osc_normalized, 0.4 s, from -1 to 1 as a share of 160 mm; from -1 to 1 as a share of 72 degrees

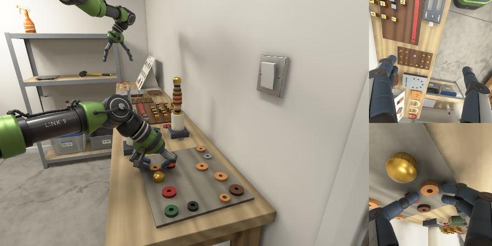R 526 -45 14, 22 31 -93, -82 57 0, 38, tips 0 -28 129, 12 27 131, -12 27 130. L 533 707 297, 0 0 -100, -100 0 0, 126, tips 0 75 145, 12 -74 147, -12 -74 147. Base. Camera 385 -601 383, 37 86 -36, 92 -40 0

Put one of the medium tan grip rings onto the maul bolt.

[0.000, 0.000, 0.000, 0.000, 0.000, 0.000, 0.77, 0.000, 0.069, 0.000, 0.000, -0.068, 0.000, 0.000, -0.059, 0.000, 0.000, 0.000, 0.000, 0.000, 0.000, 0.000, -1.00, 0.000, 0.000, 0.000, 0.000, 0.000, 0.000, 0.000, 0.000, 0.000, 0.000, 0.000, 0.000]
